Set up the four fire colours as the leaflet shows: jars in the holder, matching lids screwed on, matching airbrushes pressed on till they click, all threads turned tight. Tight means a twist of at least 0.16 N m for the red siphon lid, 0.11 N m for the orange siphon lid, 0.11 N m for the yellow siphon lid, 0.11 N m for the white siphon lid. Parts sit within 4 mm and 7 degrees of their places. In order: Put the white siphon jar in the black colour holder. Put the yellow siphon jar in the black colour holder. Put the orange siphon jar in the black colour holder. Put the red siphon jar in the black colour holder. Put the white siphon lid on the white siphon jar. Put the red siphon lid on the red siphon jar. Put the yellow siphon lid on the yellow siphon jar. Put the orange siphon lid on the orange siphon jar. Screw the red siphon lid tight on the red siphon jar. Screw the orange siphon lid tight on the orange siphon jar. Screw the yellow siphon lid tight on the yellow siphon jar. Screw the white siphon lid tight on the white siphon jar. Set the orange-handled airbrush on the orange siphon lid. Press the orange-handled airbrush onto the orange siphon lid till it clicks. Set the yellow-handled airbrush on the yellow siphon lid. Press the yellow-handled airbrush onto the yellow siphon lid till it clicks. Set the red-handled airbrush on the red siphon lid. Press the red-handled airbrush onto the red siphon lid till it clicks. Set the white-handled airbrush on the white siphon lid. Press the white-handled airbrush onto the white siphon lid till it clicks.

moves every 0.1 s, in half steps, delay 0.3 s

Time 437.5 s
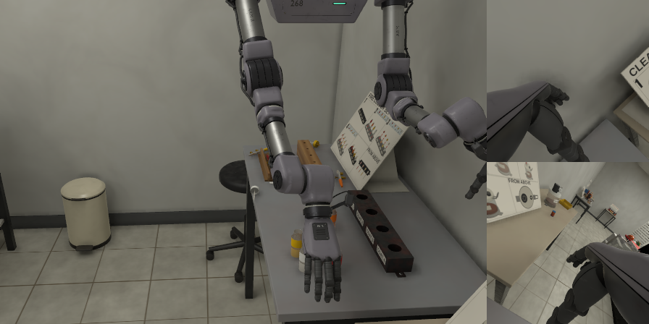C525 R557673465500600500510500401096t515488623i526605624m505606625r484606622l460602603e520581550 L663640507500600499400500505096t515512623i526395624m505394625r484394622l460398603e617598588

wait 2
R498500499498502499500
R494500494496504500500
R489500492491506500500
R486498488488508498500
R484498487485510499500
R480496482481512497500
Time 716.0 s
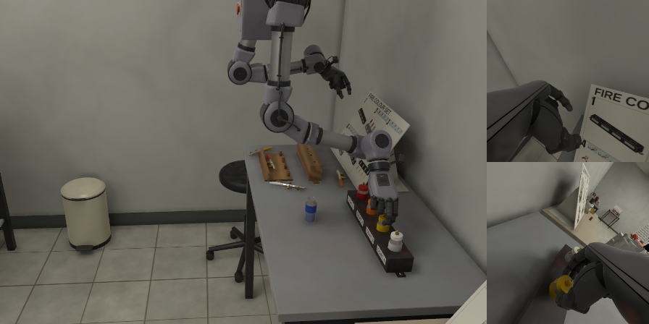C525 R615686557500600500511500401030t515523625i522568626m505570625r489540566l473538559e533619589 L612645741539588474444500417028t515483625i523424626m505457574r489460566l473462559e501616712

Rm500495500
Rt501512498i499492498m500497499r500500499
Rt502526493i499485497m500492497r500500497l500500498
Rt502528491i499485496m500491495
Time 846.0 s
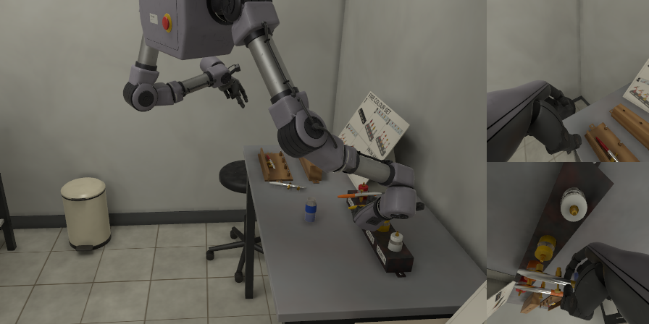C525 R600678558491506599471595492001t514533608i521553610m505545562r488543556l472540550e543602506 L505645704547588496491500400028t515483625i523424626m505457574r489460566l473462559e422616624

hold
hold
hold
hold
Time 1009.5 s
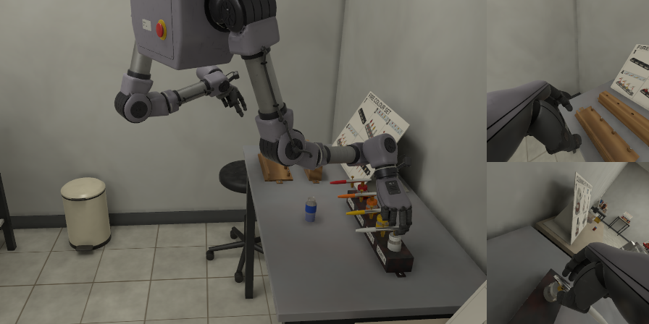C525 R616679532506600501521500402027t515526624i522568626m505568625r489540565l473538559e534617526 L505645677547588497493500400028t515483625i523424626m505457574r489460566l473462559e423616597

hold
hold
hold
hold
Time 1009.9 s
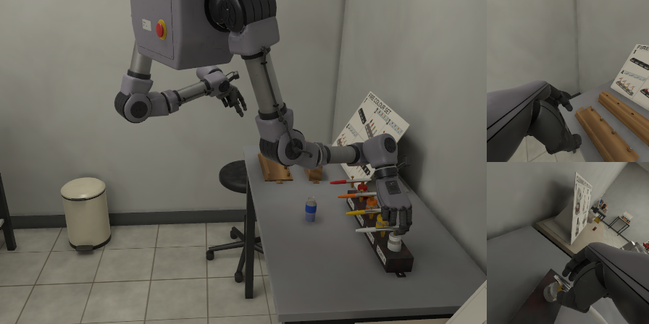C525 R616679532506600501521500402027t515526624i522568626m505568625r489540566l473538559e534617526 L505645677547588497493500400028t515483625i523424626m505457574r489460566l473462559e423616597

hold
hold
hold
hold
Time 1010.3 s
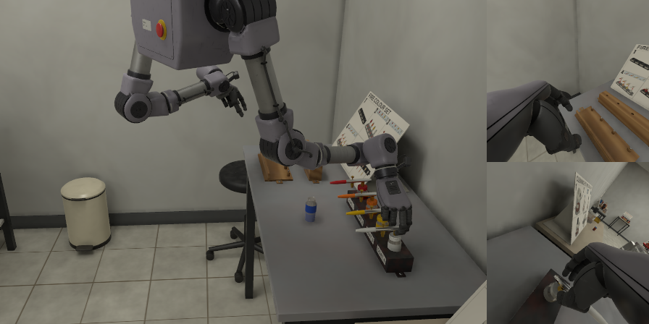C525 R616679532506600501521500402027t515526624i522568626m505568625r489540566l473538559e534617526 L505645677547588497493500400028t515483625i523424626m505457574r489460566l473462559e423616597

hold
hold
hold
hold
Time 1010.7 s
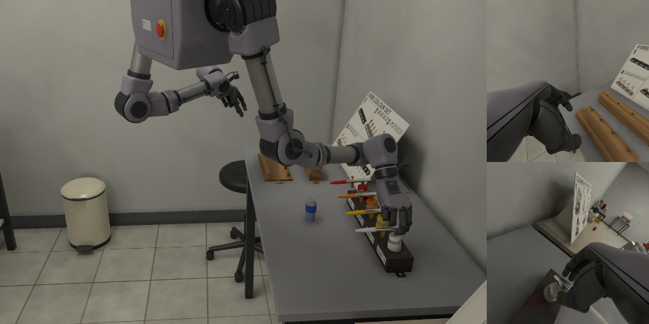C525 R616679532506600501521500402027t515526624i522568626m505568625r489540566l473538559e534617526 L505645677547588497493500400028t515483625i523424626m505457574r489460566l473462559e423616597

hold
hold
hold
hold
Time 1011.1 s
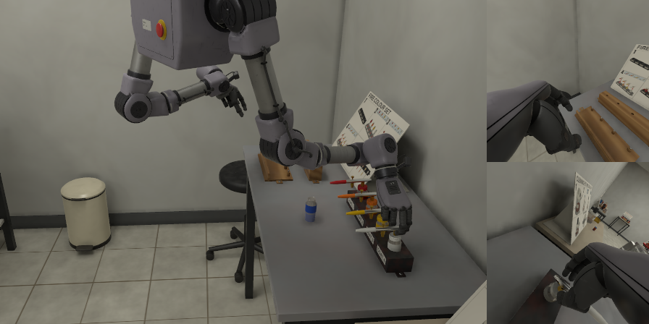C525 R616679532506600501521500402027t515526624i522568626m505568625r489540566l473538559e534617526 L505645677547588497493500400028t515483625i523424626m505457574r489460566l473462559e423616597

hold
hold
hold
hold
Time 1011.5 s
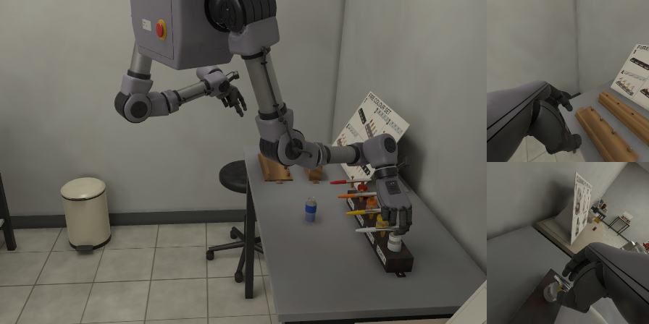C525 R616679532506600501521500402027t515526624i522568626m505568625r489540566l473538559e534617526 L505645677547588497493500400028t515483625i523424626m505457574r489460566l473462559e423616597

hold
hold
hold
hold
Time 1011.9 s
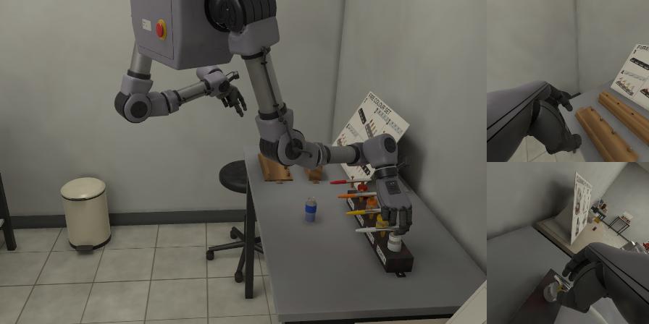C525 R616679532506600501521500402027t515526624i522568626m505568625r489540566l473538559e534617526 L505645677547588497493500400028t515483625i523424626m505457574r489460566l473462559e423616597

hold
hold
hold
hold
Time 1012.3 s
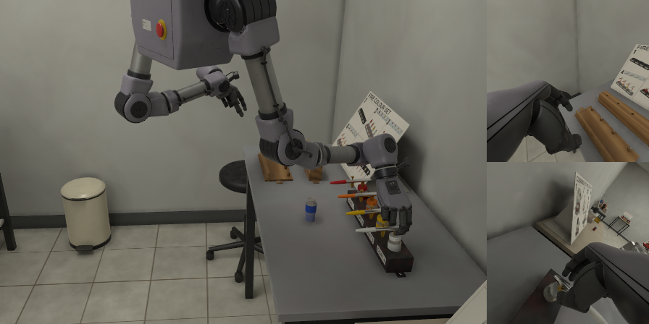C525 R616679532506600501521500402027t515526624i522568626m505568625r489540566l473538559e534617526 L505645677547588497493500400028t515483625i523424626m505457574r489460566l473462559e423616597

hold
hold
hold
hold
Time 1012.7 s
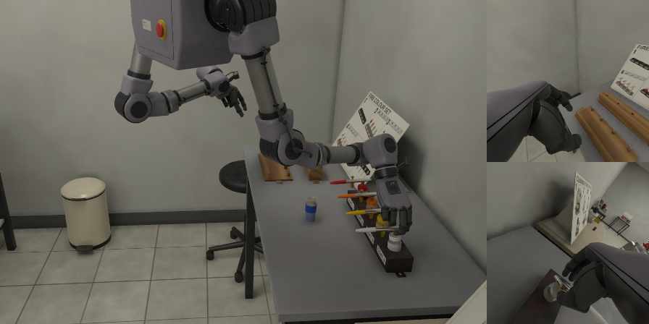C525 R616679532506600501521500402027t515526624i522568626m505568625r489540566l473538559e534617526 L505645677547588497493500400028t515483625i523424626m505457574r489460566l473462559e423616597

hold
hold
hold
hold
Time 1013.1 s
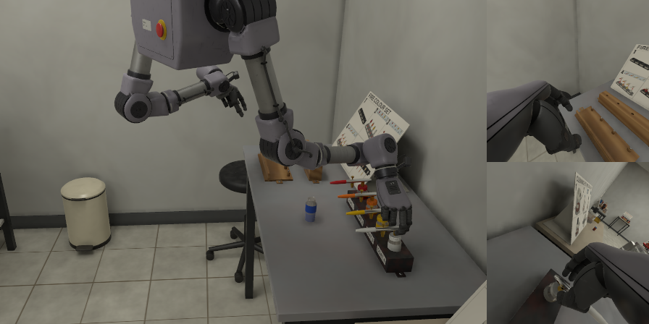C525 R616679532506600501521500402027t515526624i522568626m505568625r489540566l473538559e534617526 L505645677547588497493500400028t515483625i523424626m505457574r489460566l473462559e423616597

hold
hold
hold
hold
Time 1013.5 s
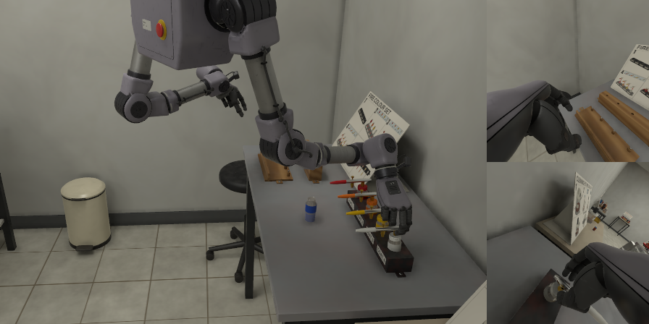C525 R616679532506600501521500402027t515526624i522568626m505568625r489540566l473538559e534617526 L505645677547588497493500400028t515483625i523424626m505457574r489460566l473462559e423616597

hold
hold
hold
hold
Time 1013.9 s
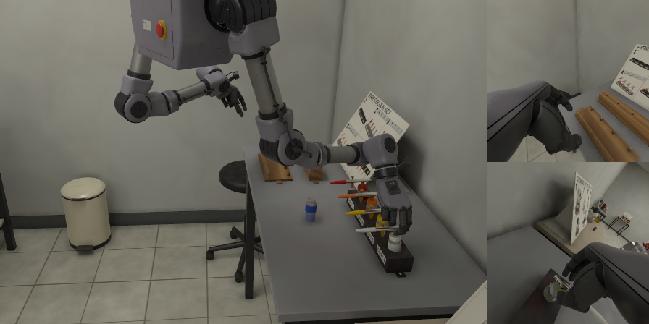C525 R616679532506600501521500402027t515526624i522568626m505568625r489540566l473538559e534617526 L505645677547588497493500400028t515483625i523424626m505457574r489460566l473462559e423616597

hold
hold
hold
hold
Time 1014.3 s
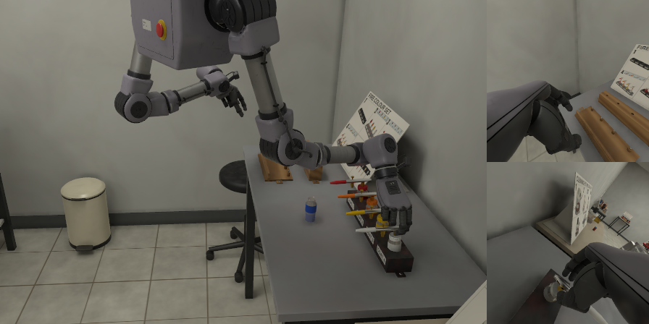C525 R616679532506600501521500402027t515526624i522568626m505568625r489540566l473538559e534617526 L505645677547588497493500400028t515483625i523424626m505457574r489460566l473462559e423616597

hold
hold
hold
hold
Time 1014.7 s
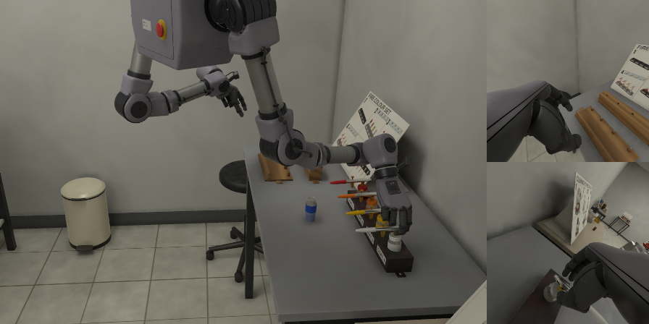C525 R616679532506600501521500402027t515526624i522568626m505568625r489540566l473538559e534617526 L505645677547588497493500400028t515483625i523424626m505457574r489460566l473462559e423616597

hold
hold
hold
hold
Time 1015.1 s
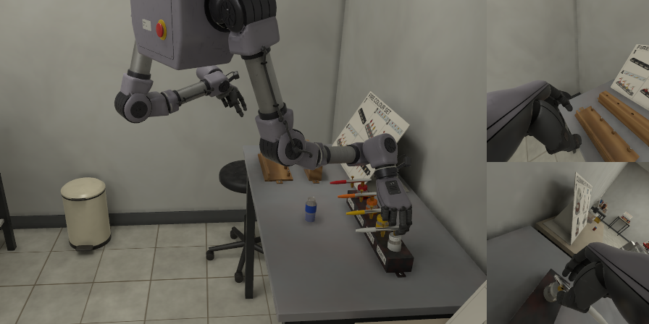C525 R616679532506600501521500402027t515526624i522568626m505568625r489540566l473538559e534617526 L505645677547588497493500400028t515483625i523424626m505457574r489460566l473462559e423616597

hold
hold
hold
hold
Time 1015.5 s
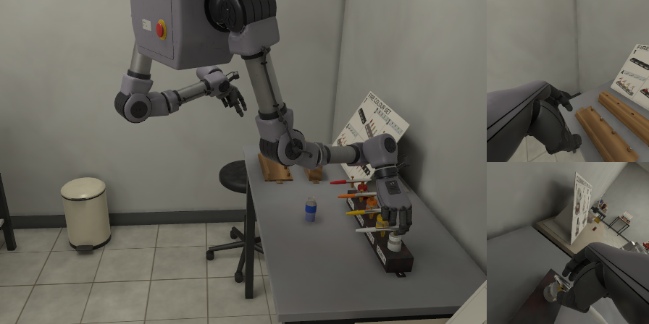C525 R616679532506600501521500402027t515526624i522568626m505568625r489540566l473538559e534617526 L505645677547588497493500400028t515483625i523424626m505457574r489460566l473462559e423616597

hold
hold
hold
hold
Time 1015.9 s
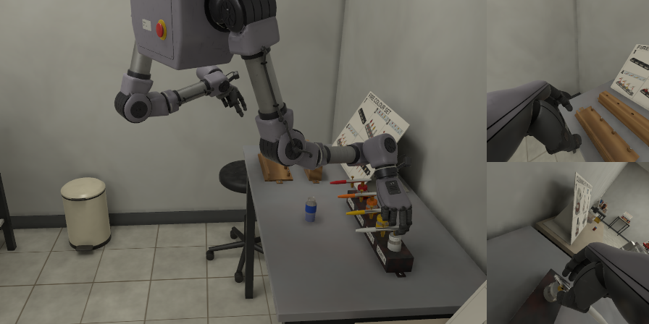C525 R616679532506600501521500402027t515526624i522568626m505568625r489540566l473538559e534617526 L505645677547588497493500400028t515483625i523424626m505457574r489460566l473462559e423616597

hold
hold
hold
hold
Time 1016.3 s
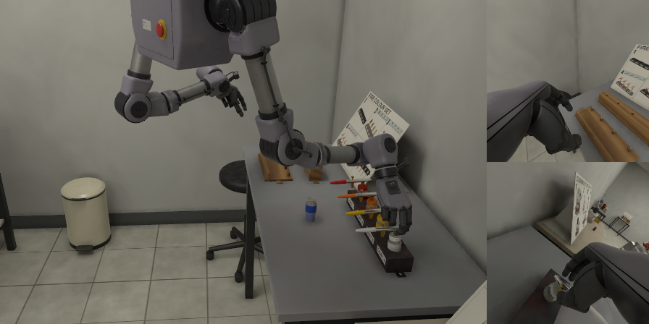C525 R616679532506600501521500402027t515526624i522568626m505568625r489540566l473538559e534617526 L505645677547588497493500400028t515483625i523424626m505457574r489460566l473462559e423616597

hold
hold
hold
hold
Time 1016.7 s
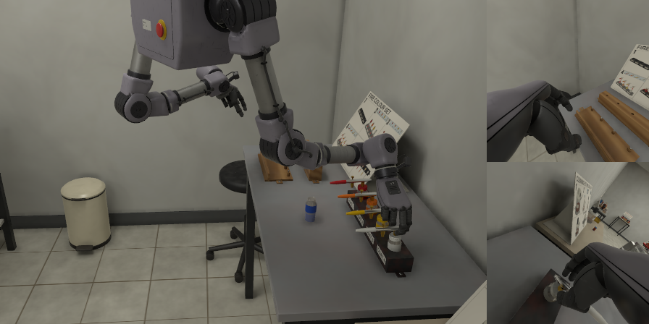C525 R616679532506600501521500402027t515526624i522568626m505568625r489540566l473538559e534617526 L505645677547588497493500400028t515483625i523424626m505457574r489460566l473462559e423616597

hold
hold
hold
hold
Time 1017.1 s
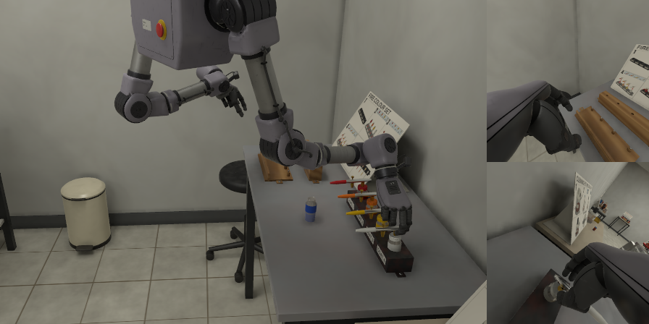C525 R616679532506600501521500402027t515526624i522568626m505568625r489540566l473538559e534617526 L505645677547588497493500400028t515483625i523424626m505457574r489460566l473462559e423616597

hold
hold
hold
hold
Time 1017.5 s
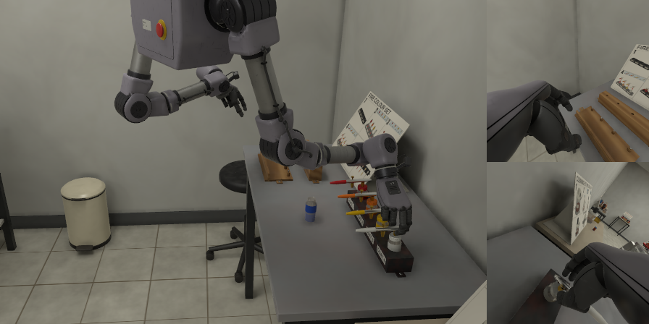C525 R616679532506600501521500402027t515526624i522568626m505568625r489540566l473538559e534617526 L505645677547588497493500400028t515483625i523424626m505457574r489460566l473462559e423616597

hold
hold
hold
hold
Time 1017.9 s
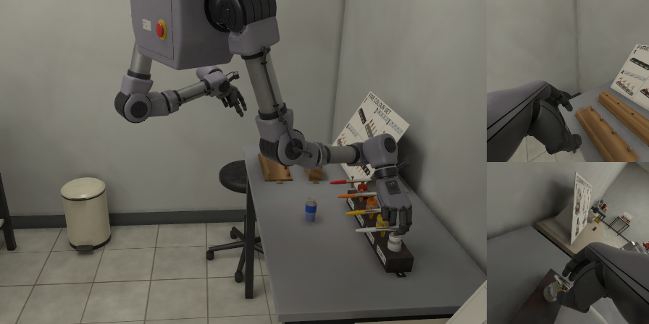C525 R616679532506600501521500402027t515526624i522568626m505568625r489540566l473538559e534617526 L505645677547588497493500400028t515483625i523424626m505457574r489460566l473462559e423616597

hold
hold
hold
hold
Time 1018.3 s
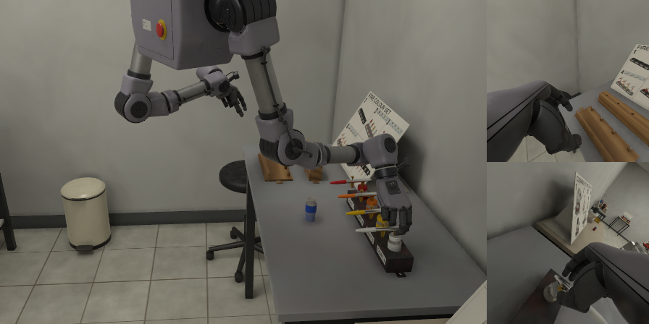C525 R616679532506600501521500402027t515526624i522568626m505568625r489540566l473538559e534617526 L505645677547588497493500400028t515483625i523424626m505457574r489460566l473462559e423616597

hold
hold
hold
hold
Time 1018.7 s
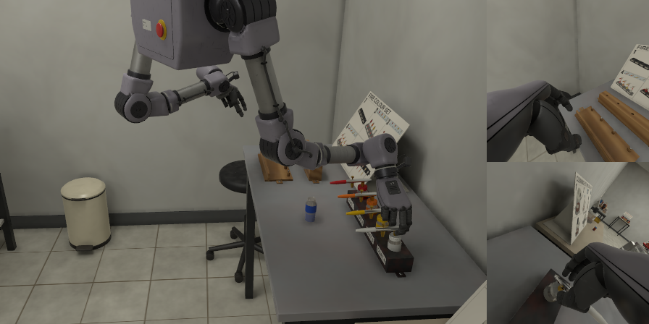C525 R616679532506600501521500402027t515526624i522568626m505568625r489540566l473538559e534617526 L505645677547588497493500400028t515483625i523424626m505457574r489460566l473462559e423616597

hold
hold
hold
R500478500
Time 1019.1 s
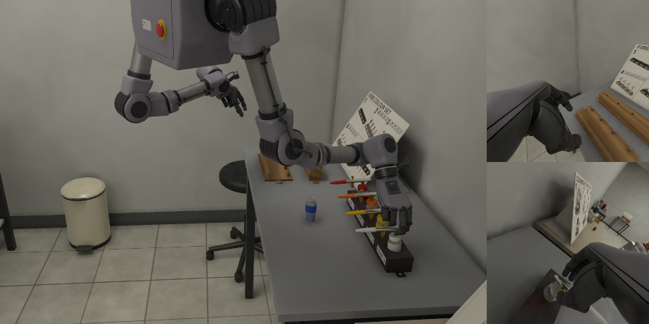C525 R616679532506600501521500402027t515526624i522568626m505568625r489540566l473538559e534617526 L505645677547588497493500400028t515483625i523424626m505457574r489460566l473462559e423616597

R497456501t500498500i500502500m500502500
R489440499t500495500i501505500m500506500
R479434498t500491500i501509500m500509500
R462426495t500489500i501510500m500511500
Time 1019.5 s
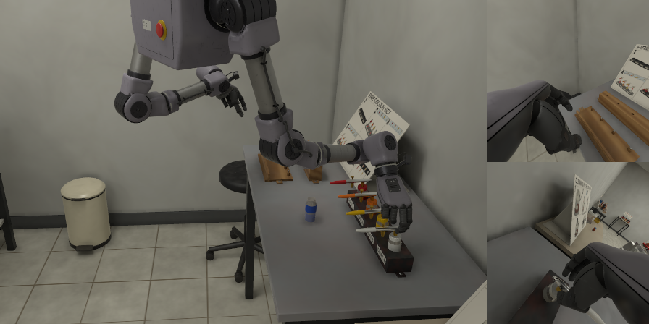C525 R616674532506600501521500402028t515525624i522568626m505568625r489540566l473538559e533617525 L505645677547588497493500400028t515483625i523424626m505457574r489460566l473462559e423616597

R447426494t500489500i501511500m500511500
R441430495t500489500i501511500m500511500
R446436496t500489500i501511500m500511500
R456450497t500488500i501511500m500511500
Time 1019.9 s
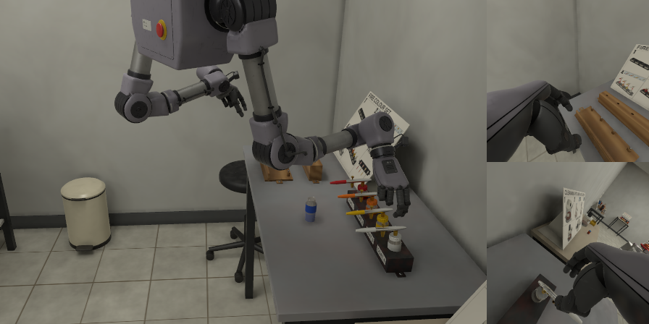C525 R609659531506600501521500402051t515514624i523579626m505580625r489540566l473538559e526619521 L505645677547588497493500400028t515483625i523424626m505457574r489460566l473462559e423616597

R470466497t500488500i501511500m500511500
R485482499t500488500i501509500m500511500
Rt500489499i501510499m500511500
R500500500t500492499i501508499m500509500
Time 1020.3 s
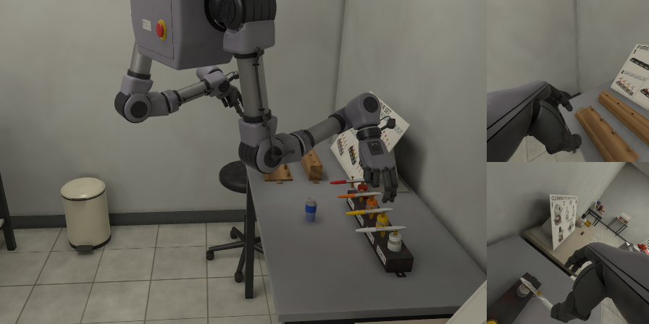C525 R599648530506600501521500402079t515500624i525594626m505594626r489540566l473538559e520620520 L505645677547588497493500400028t515483625i523424626m505457574r489460566l473462559e423616597

hold
hold
hold
hold
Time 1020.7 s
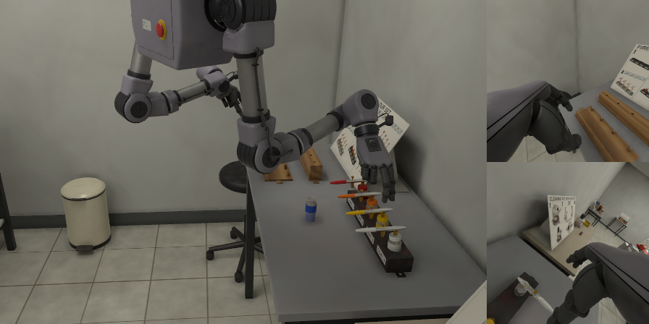C525 R599647530506600501521500402096t515489623i526605625m505606626r489540566l473538559e520620520 L505645677547588497493500400028t515483625i523424626m505457574r489460566l473462559e423616597

hold
hold
hold
hold
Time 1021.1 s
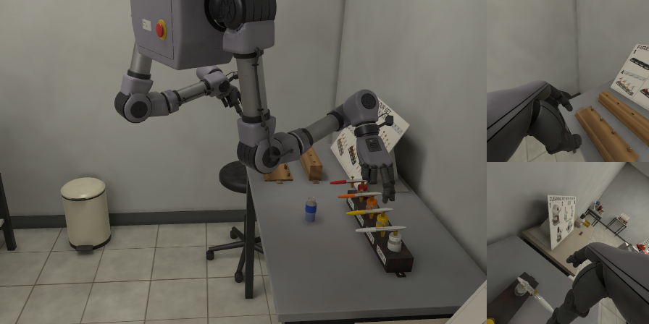C525 R599647530506600501521500402096t515488623i526604625m505606626r489540566l473538559e520620520 L505645677547588497493500400028t515483625i523424626m505457574r489460566l473462559e423616597

hold
hold
hold
hold
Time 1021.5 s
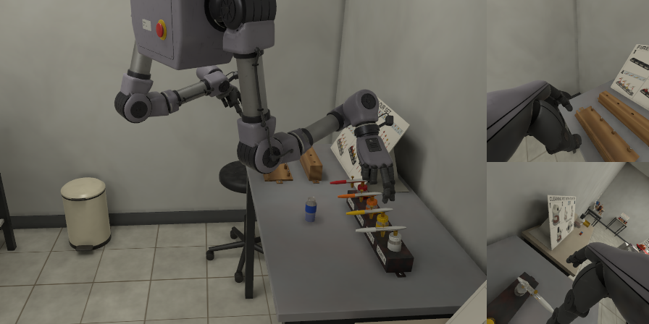C525 R599647530506600501521500402096t515488623i526604625m505606626r489540566l473538559e520620520 L505645677547588497493500400028t515483625i523424626m505457574r489460566l473462559e423616597

hold
hold
hold
hold
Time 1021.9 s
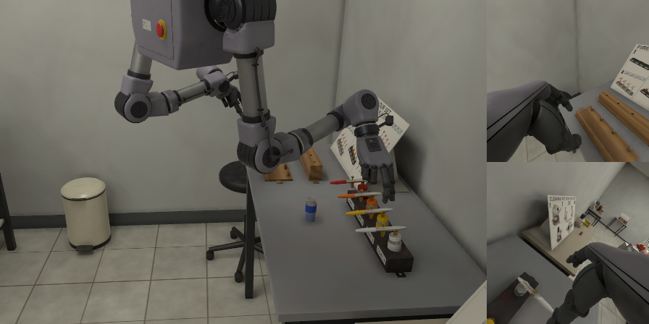C525 R599647530506600501521500402096t515488623i526604625m505606626r489540566l473538559e520620520 L505645677547588497493500400028t515483625i523424626m505457574r489460566l473462559e423616597

hold
hold
hold
hold
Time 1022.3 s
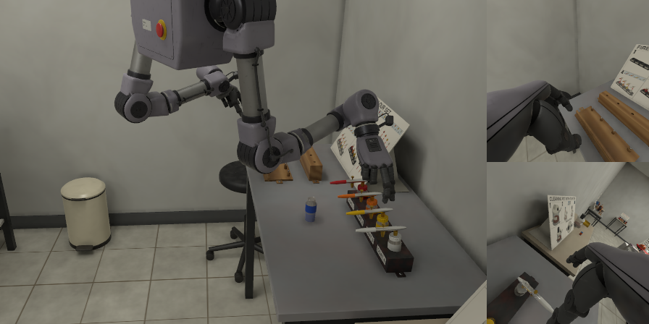C525 R599647530506600501521500402096t515488623i526604625m505606626r489540566l473538559e520620520 L505645677547588497493500400028t515483625i523424626m505457574r489460566l473462559e423616597

hold
hold
hold
hold
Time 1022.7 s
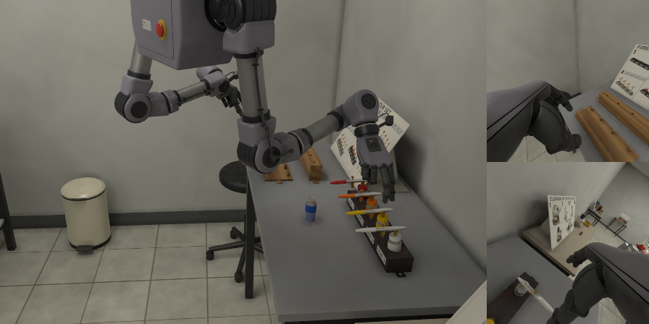C525 R599647530506600501521500402096t515488623i526604625m505606626r489540566l473538559e520620520 L505645677547588497493500400028t515483625i523424626m505457574r489460566l473462559e423616597

hold
hold
hold
hold
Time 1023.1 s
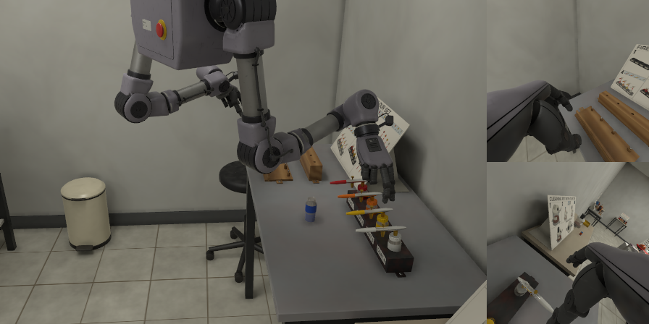C525 R599647530506600501521500402096t515488623i526604625m505606626r489540566l473538559e520620520 L505645677547588497493500400028t515483625i523424626m505457574r489460566l473462559e423616597

hold
hold
hold
hold
